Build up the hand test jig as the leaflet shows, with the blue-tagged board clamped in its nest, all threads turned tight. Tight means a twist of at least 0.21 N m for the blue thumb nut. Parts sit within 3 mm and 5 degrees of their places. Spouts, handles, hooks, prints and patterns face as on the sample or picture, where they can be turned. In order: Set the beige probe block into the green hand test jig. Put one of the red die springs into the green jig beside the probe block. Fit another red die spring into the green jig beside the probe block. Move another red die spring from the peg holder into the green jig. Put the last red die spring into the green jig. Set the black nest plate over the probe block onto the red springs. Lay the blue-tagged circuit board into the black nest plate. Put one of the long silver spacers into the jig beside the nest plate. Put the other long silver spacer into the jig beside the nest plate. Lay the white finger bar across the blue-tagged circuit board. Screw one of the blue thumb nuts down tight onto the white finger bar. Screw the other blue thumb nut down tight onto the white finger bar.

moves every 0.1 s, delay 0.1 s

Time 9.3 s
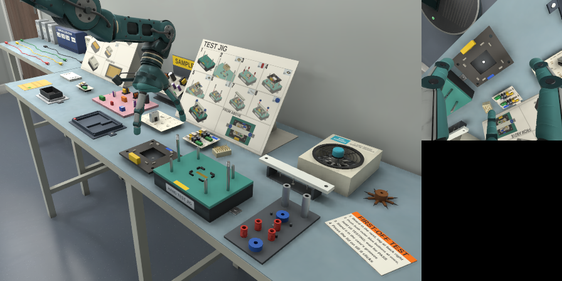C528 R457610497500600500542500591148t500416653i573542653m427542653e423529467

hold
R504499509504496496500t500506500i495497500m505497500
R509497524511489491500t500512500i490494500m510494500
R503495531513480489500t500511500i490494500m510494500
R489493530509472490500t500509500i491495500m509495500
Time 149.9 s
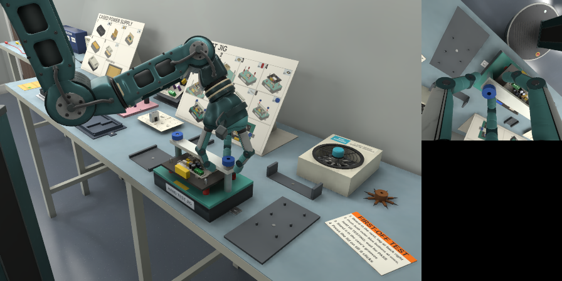C528 R508606427500600500420500560052t500469652i527516652m466520654e431563418

R508501536500498500500t500499500m506496499
R480500529500498500500m502499500
R464500513501498499500
R469500485500497499500i494496499m499500500
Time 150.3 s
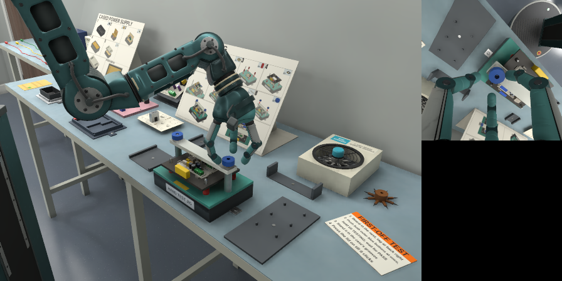C528 R509606437500600500418500557049t500468652i530517653m473515652e437562422

R488500465500497500500i498499500
R511502466500498501500t500508498
R532500484500498500500t500504499
R534499511500497500500t500501500
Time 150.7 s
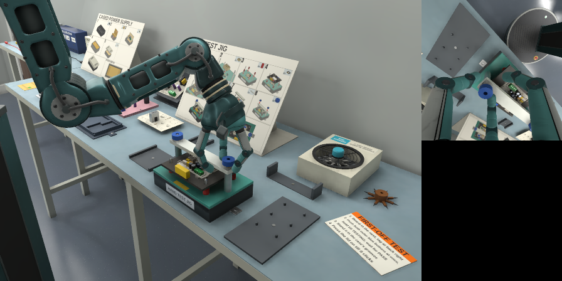C528 R506606428500600501416500554051t500468652i527516652m467519653e429564417

R521501531499498500500m508495498
R494501534500498500500
R470500523501497499500m501499500
R466500498501497499500i491495498
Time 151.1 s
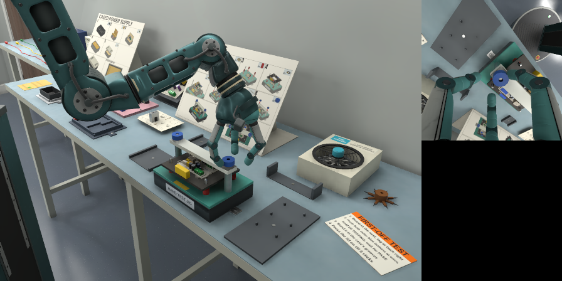C528 R511606437500600500414500551051t500469652i533519654m473516652e437562421

R475500472500498500500i496498499
R500501463499498501500i499500500
R523501472500498501500t500507498
R535499498500497500500t500502499
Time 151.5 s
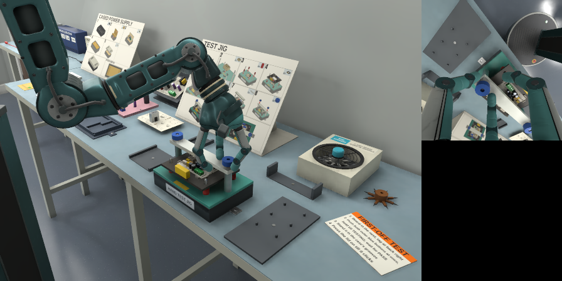C528 R506606427500600500412500547051t500468652i527516652m468519653e430564417

R531500522
R507501533499498500500t500499500m508495498
R480500530500497500500m502499500
R465500511
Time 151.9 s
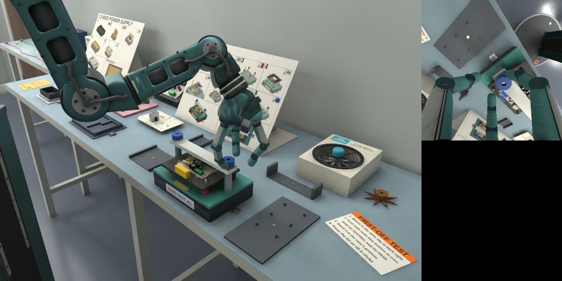C528 R512606435499600499410500544052t500468652i535520654m473516652e437562420

R466500485501498499500i492496498
R488500467500497500500i498499500
R512502464t500506499
R531501484500498501500t500506499
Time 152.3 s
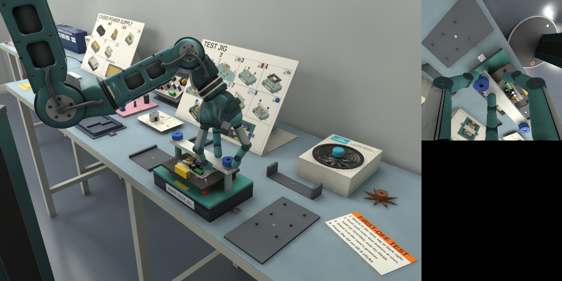C528 R504606430501600500408501540049t500466652i527516653m472516653e426564417

R535500511500497500500t500502500
R519500529499497499500m508495498
R493501536500497500500t500499500m505497498
R471500519500498500500m502499499
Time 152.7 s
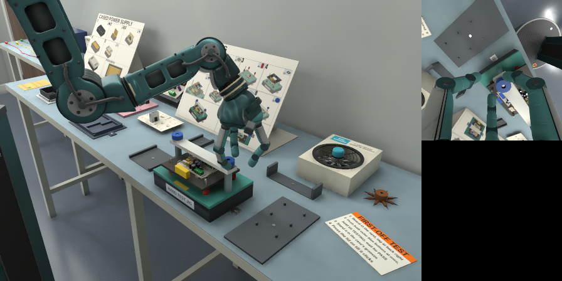C528 R513607434500600499407500536050t500469652i532518654m472516653e436562419

R462500498501498499500i492496498
R477500475500498499500
R501501463500497501500t500502500
R522502474500498502500t500509499m500500501
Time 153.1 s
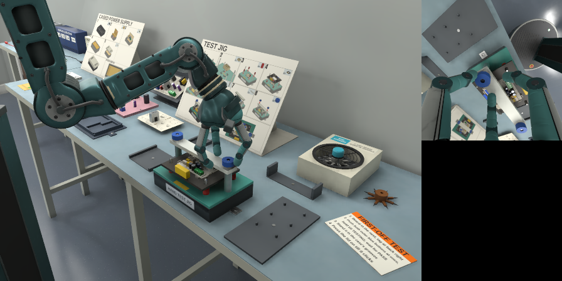C528 R503606432501600500406501533050t500463653i527516652m473516652e426564417

R537500497500498500500i501500500
R529499522500498499500t500501500
R509500536499497499500t500499500m507496498
R481500529500497500500
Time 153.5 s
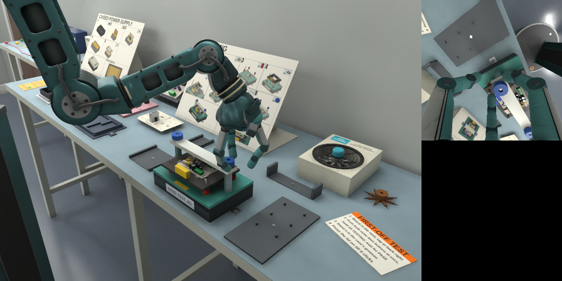C528 R513607432500600500404500529048t500469653i528516652m471517653e434563418

R463500511501498500500
R468500485501498500500i491495498
R487500466500497500500i496498500
R513501466i499499500m499500500
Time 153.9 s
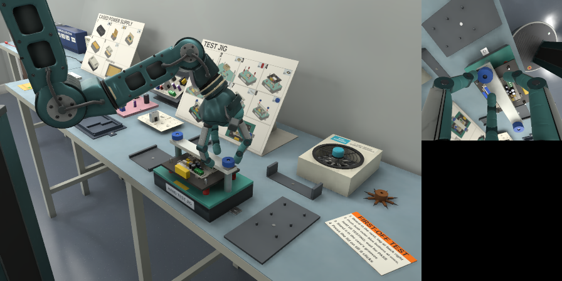C528 R504606434501600500403501525051t500461654i528516652m473515652e426564417

R533501483500498500500t500507498
R534499510500497499500t500502499
R521500530499497499500
R494501533499498500500t500499500m506496499
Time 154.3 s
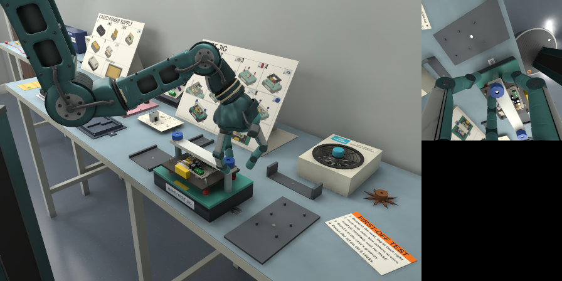C528 R513607431500600500402500521049t500469652i527516652m470518653e432563417

R470500521500498500500m502499500
R463501498502498500500
R474500473501498500500i493496498
R501500466500497500500i498499499
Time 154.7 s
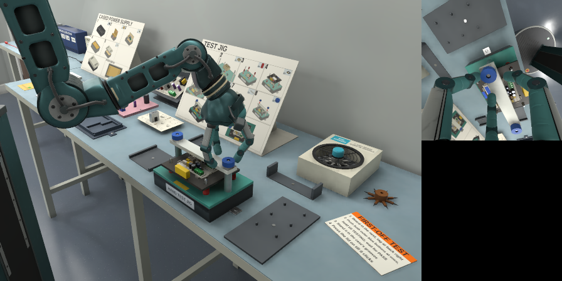C528 R504607435501600500402501518050t500465653i528516653m473516652e427564417

R523501472t500507499
R529500495500498500500i501500501
R518500518500497500500
R504501521m508495498
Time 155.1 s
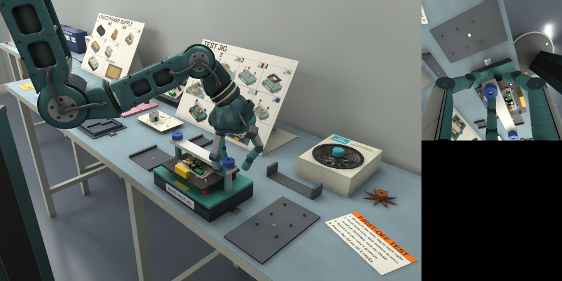C528 R510607429500600500401500514051t500468652i527516652m467519654e429564416

R492500510
R489500499m501499500
R493499497
hold
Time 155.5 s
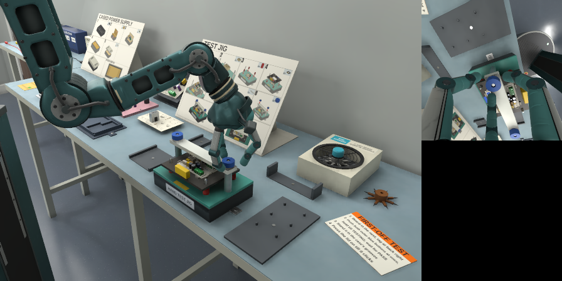C528 R508607432500600500401500513047t500469652i528516653m473516652e429564417

hold
R501501501
hold
R500500501
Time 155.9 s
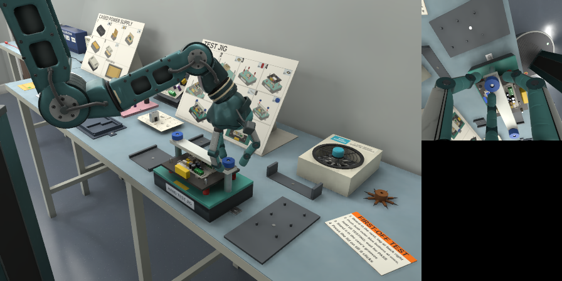C528 R508607432500600500401500513047t500469652i528516653m473516653e429564417

R500500501
hold
hold
R504500506
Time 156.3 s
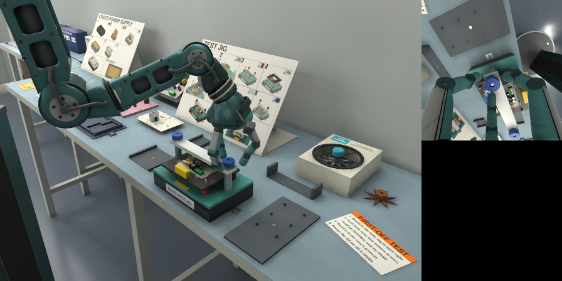C528 R508607433500600500401500513047t500469652i528516653m473516653e429564417

R505500511
R492500512
R477500507
R478500488i498499499
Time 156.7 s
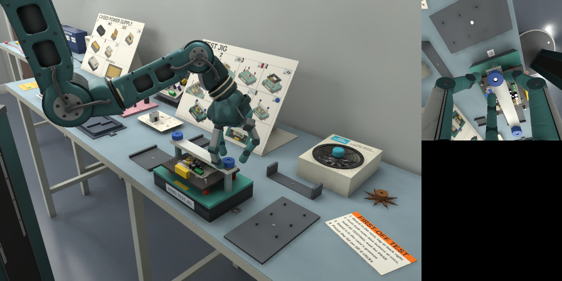C528 R507607436500600500401500513048t500469652i529517653m473516653e430564418

R493500469
R516501468
R532501485t500506499
R532499513t500501500
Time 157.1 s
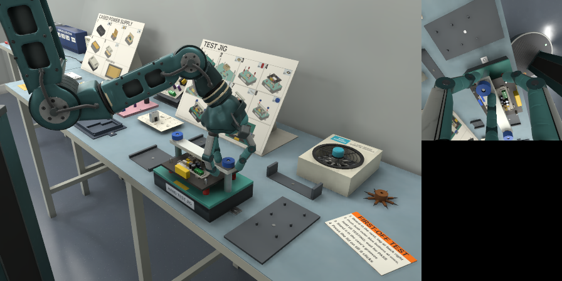C528 R507607428500600500401500513048t500468653i527516652m471517653e425564415

R519500532
R492501533m506496498
R469500518m502499499
R462501495
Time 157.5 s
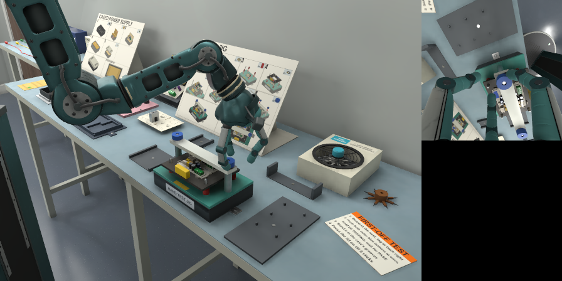C528 R511607436500600499401500513053t500468653i536521654m473516652e433563419

R475499475i493496499
R502500473i498499500
R520502481
R519501497t500507498
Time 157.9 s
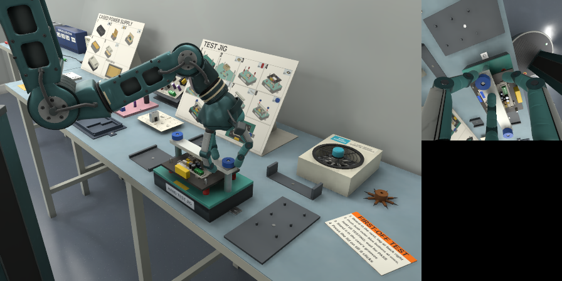C528 R505607430501600500401501513048t500466653i527516652m473516652e424564416

R507499509t500502499
R498499511
Rt500499500
hold
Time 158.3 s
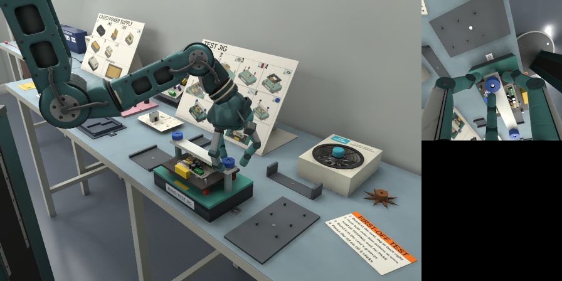C528 R508607433500600500401500513046t500469652i527516653m473516652e429564417

hold
hold
hold
hold
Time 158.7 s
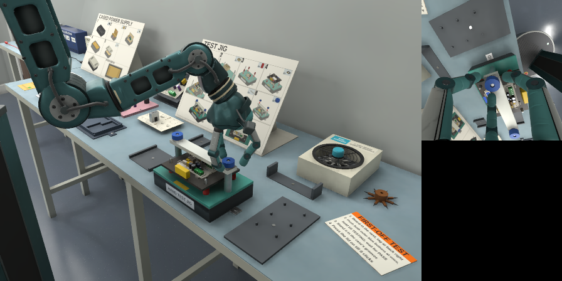C528 R508607432500600500401500513047t500468652i527516653m473516652e429564417

hold
hold
R500500499
hold
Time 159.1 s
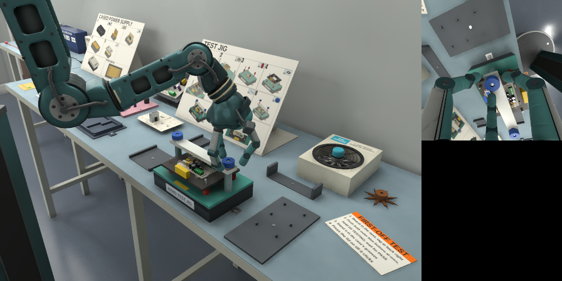C528 R508607433500600500401500513047t500468652i527516653m473516652e429564417

hold
R500499500t500502500i497499500m502499500
Rt500508500i493496500m506496500
Rt500511500i489494500m509495500
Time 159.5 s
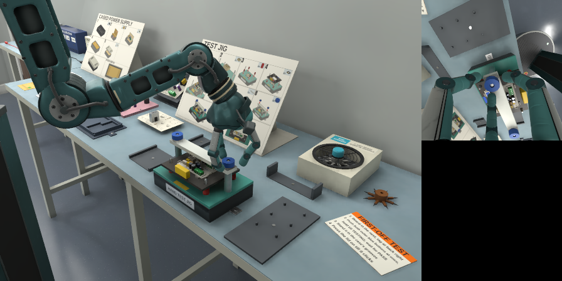C528 R508607432500600500401500513044t500469652i526515653m474515652e429564417

Rt500511500i489494500m510494500
Rt500504500i495497499m508495500
R500501500t500499500i500500499m504498500
Rt500508496i488493493m510494494
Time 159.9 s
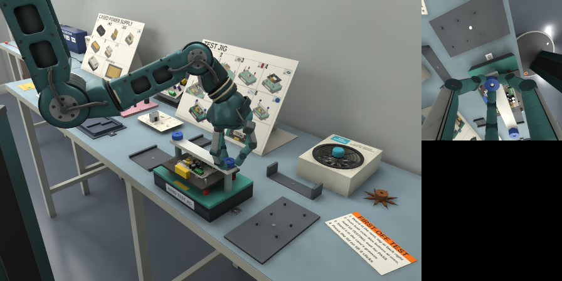C528 R508607432500600500401500513026t500479653i518511653m482511653e429564417

R500501500500502500500t500517493i478487488m518489489
R500500500500514500500t500516493i479488489m517490490
R500500500500526500500t500517492i478487487m520489488
R500500500500533500500t500517491i477486486m521488487
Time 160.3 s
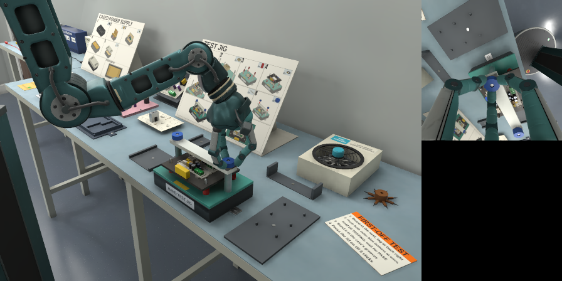C528 R508607432500600500403500525023t500481652i517510652m483510652e429564417

R500500501500535500500t500519490i474485484m524486484
R501500501500535500500t500521489i472483481m527484482
R501500501500534500500t500522488i471483480m528484480
R501499501500526500500
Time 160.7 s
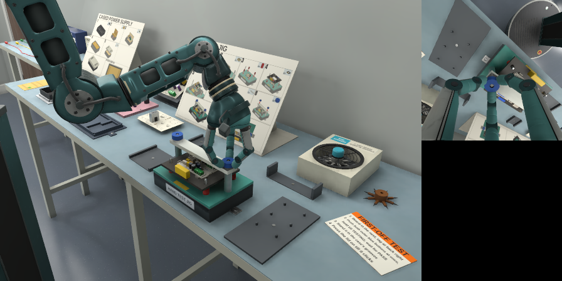C528 R508607432500600500425500566022t500481651i516509652m483510652e434563420

R501499501500518500500
R501499501500514500500
R502499501500513500500
R502499501500513500500
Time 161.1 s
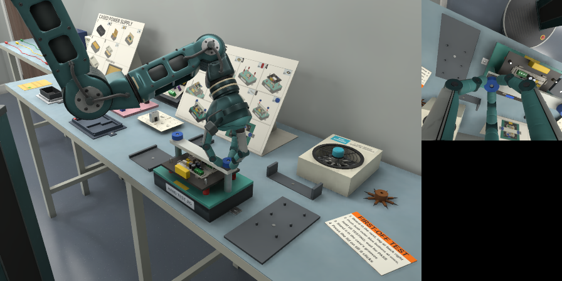C528 R508607432500600500444500583022t500482651i516509652m482510652e438562422

R502499501500512500500
R502499501500508500500
hold
hold
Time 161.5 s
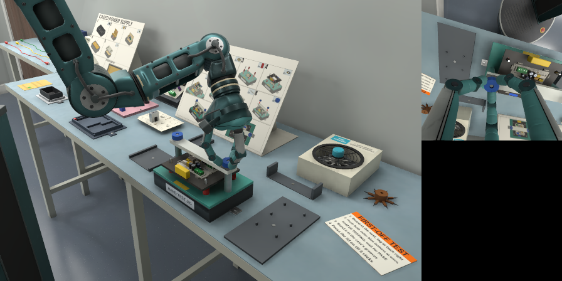C528 R508607432500600499454501589022t500482651i516509652m482511652e440561423

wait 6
Rt500511495i485492492m516491492
R502498501t500499500i499500500m501500500
Ri501500500m499500500
Rt500499500i501501500m499500500
Rt500498499i501501499m499500499
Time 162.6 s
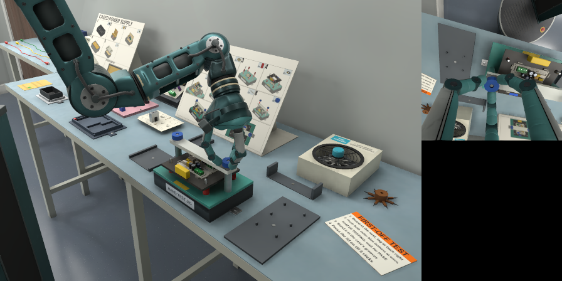C528 R508607432500600499455501589026t500480652i518510653m480512653e440561423

R501498501t500497500i501501499m498501500
R501491501t500491500i508505499m493504500
R500482501t500487501i514508499m489506500
R496475500t500489501i512507500m492505500
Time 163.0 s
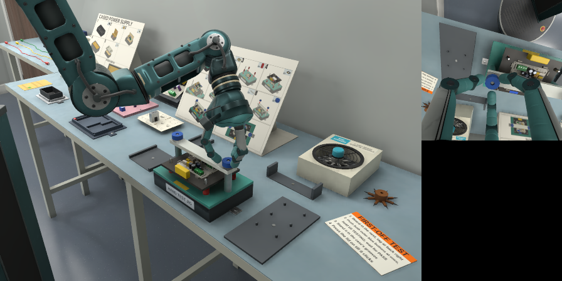C528 R508604432500600500455501589038t500474651i523513652m476514652e441561423

R491471498i506503501
R488474497t500497500
R487481497
R491490498t500499500
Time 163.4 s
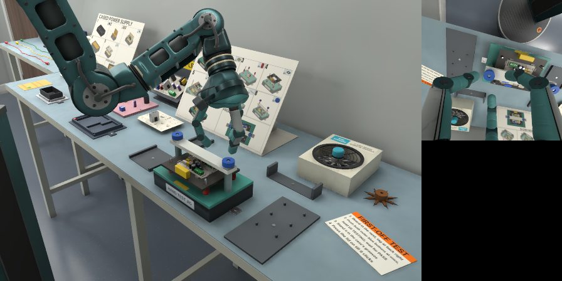C528 R505594432500600500455501589055t500465652i532518653m470518652e441561424

hold
hold
hold
hold
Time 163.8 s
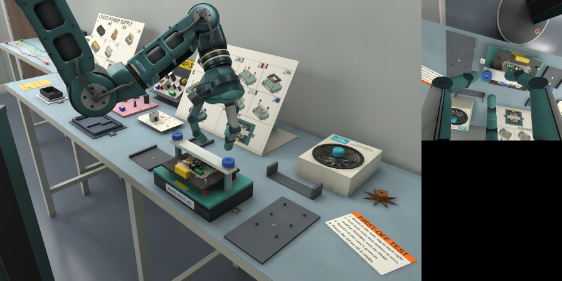C528 R503592431500600500455500589055t500464652i532518653m470518652e440561423

hold
hold
hold
hold
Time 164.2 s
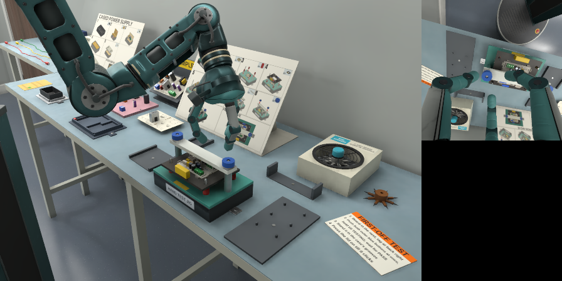C528 R503592431500600500455500589055t500464652i532518653m470518652e440561423

hold
hold
hold
hold
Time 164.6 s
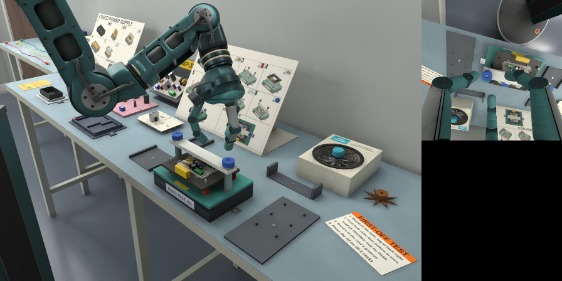C528 R503592431500600500455500589055t500464652i532518653m470518652e440561423

done
